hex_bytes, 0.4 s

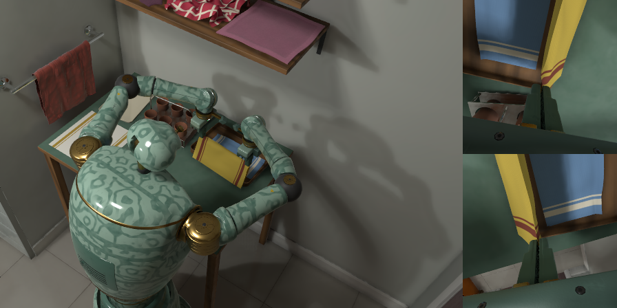R 173 1335 1138, 2 100 2, 60 -3 80, 2. L -14 1336 1279, -3 100 6, -60 3 -80, 2. Base. Camera 1455, 6 75 66, 100 -8 0

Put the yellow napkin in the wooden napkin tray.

7F6AA699B76380A803FF981E55D9A38A47A07FFFFF800800800
